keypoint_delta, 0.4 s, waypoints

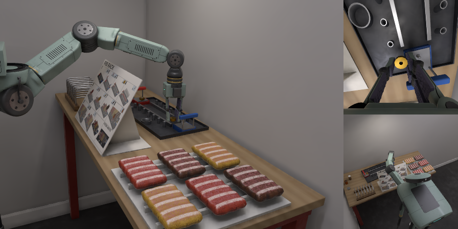R 26 450 1239, 0 100 -1, 95 0 31, 27. Base. Camera 505, 2 34 94, 100 -5 0

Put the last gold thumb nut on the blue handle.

R521498509528501503473500499 B500500500
